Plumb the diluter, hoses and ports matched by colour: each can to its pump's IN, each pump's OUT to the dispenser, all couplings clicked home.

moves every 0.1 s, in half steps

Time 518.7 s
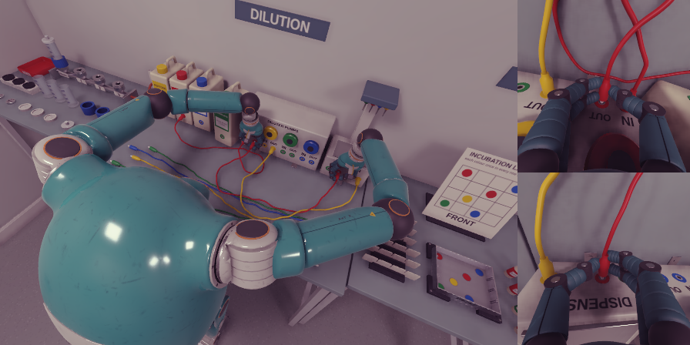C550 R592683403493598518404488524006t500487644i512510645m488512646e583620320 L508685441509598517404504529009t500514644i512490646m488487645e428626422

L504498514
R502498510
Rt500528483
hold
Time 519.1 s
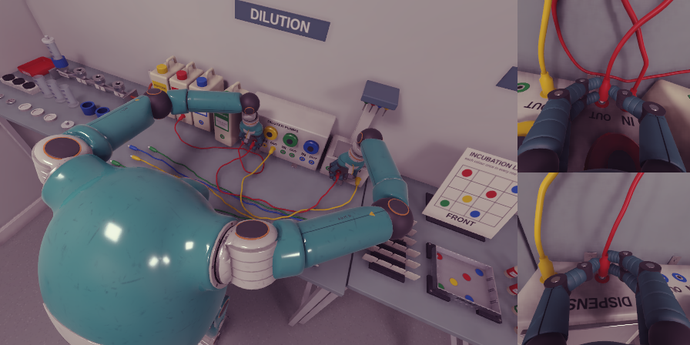C550 R592683404493598518404488524006t500488644i512509645m488512646e583620321 L508685441509598518405504530009t500515644i512490646m488487645e428626422

hold
L501500513502504499500
L499500512502512499500
L497500508502516499500
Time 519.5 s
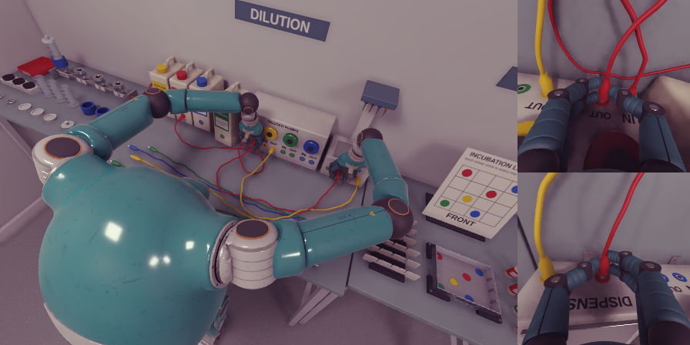C550 R592683404492598517404488524006t500488644i512509645m488512646e583620321 L508685442511598518407504535009t500514644i512490646m488487645e427626423

L496502506501514497500
R504498509 L497502508501508497500
L501504511
R504498514 L502504514
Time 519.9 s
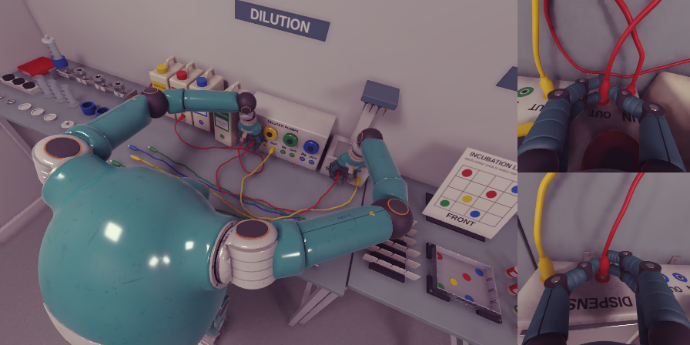C550 R592683404492598517404488524006t500488644i512509645m488512646e583621321 L507685442513597518409505541008t500514644i512490646m488489644e425627424

R505498515 L503504516
R506498517 L502504519
R506498517 L502504519i500525487m500520491
hold
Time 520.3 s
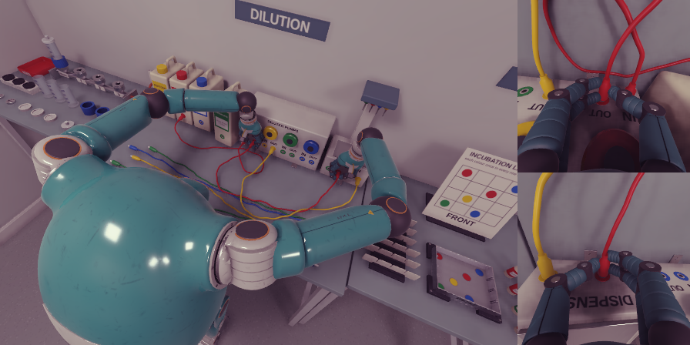C550 R593683405492598517404488524006t500488644i512509644m488512646e582621322 L507685442513598518409505541008t500514644i512490646m488489644e426627423

hold
hold
R503500505t500526485i500482491m500477489 L502502508t500485494i500514494m500511496
R500500500t500514494i500492497m500488495 L500500500t500501500i500501500m500501500
R499500498503502501500t500499500i500504501m500501499 L499502498t500501500i500499500m500499500
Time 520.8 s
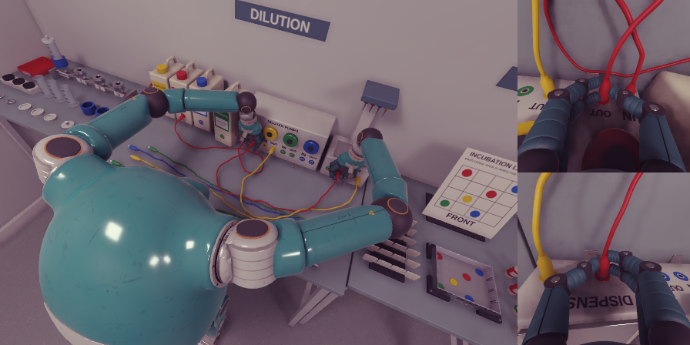C550 R593683405493598518404488524007t500487644i512510645m488513646e583621321 L507684442513597518409505540010t500516644i512489647m488488645e425627424

R499500498504506500500t500493501i500509502m500506500 Lt500502500i500498500m500498500
R497502499508516498500t500493501i500509502m500506500 L497504495503500501500
R497504497511522495500t500494501i500507501m500506500 L498506490504500500500
R496504495509520496500t500498501i500503501m500502501 L499508489
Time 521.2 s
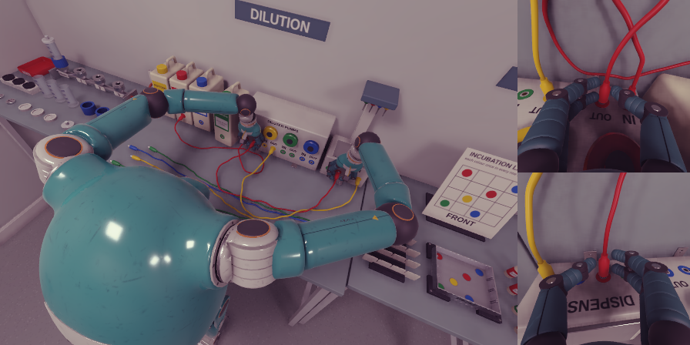C550 R592684404497597525407488535022t500480645i512519647m488519646e584620317 L507685441513597520409504540014t500518644i512487647m488486645e425627424

R498502496508516498500i500499500 L501504493502498499500t500499499
Rt500501500i500499500m500499500
L499500498502500499500
R500498500500500500500 L500500500m500500499
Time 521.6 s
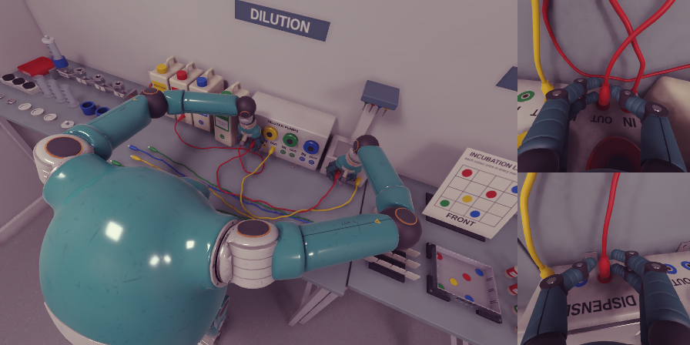C550 R592684404499596527409487539021t500480646i512519647m488518646e584620314 L507686440514597521408504540014t500517644i512487647m488486645e425627424

Le501492502
hold
Lm500501500
hold
Lt500499500
L499498498
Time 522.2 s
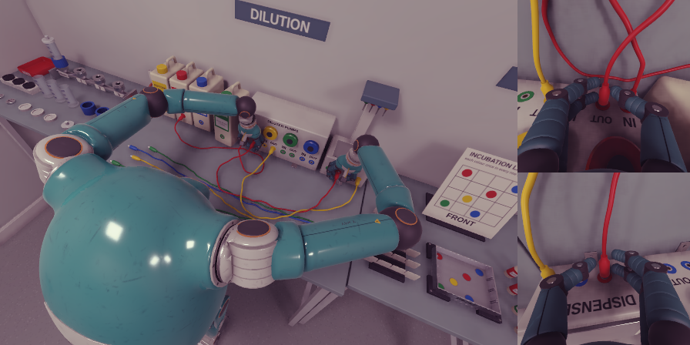C550 R592684404499596527409488540021t500480646i512519647m488518646e584620314 L507686440514597522408504540014t500517644i512487647m488486644e425626424

hold
hold
hold
R500502500t500506500i500494500m500496500 L502500499498500501500t500503501i500506499m500500502
R500502500497502499500 L503500501496500502500m500496502
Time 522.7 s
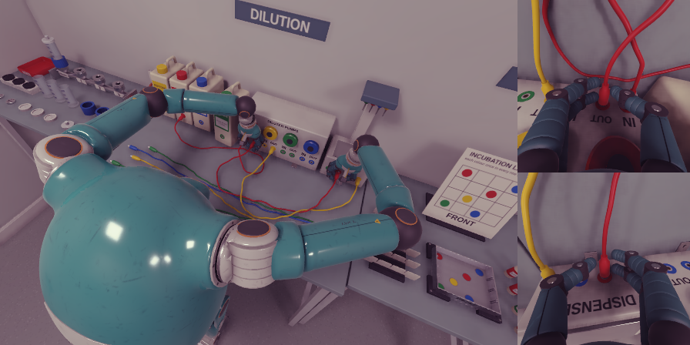C550 R592684404499596527409488540019t500482646i512518647m488518646e584620314 L507686440513597521408504540014t500518644i512488647m488486645e425626424

R500502500499502498500t500506500i500494500m500496500 L503500501498500501500t500503502i500506500
Rt500506500i500494500m500495500 L500500500502500499500t500502501i500505500
R500500500502500499500t500500499i500494500m500501500 Lt500492497i500506497m500507498
Ri500494499 Lt500473487i500519489m500522491
